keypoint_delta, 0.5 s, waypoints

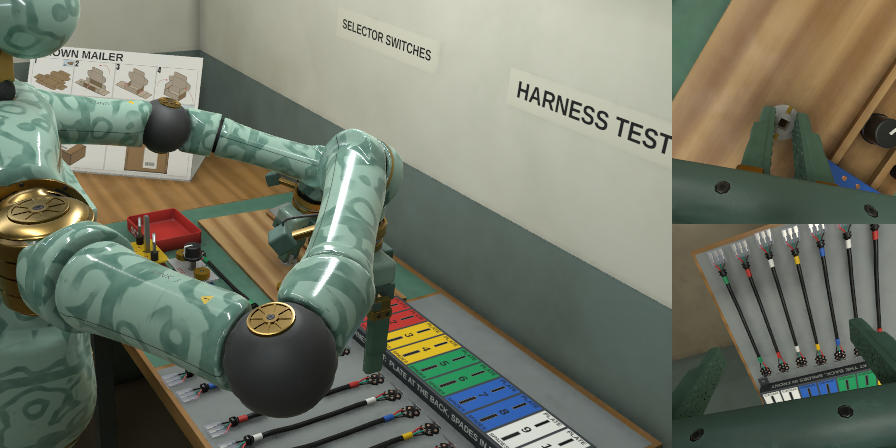R 46 530 853, 0 100 0, -48 0 87, 110. L -44 735 1471, -26 94 22, 64 0 76, 17. Base. Camera 764, 3 41 91, 100 -6 0

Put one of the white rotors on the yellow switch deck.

L486466494495500497502500506 B500500500
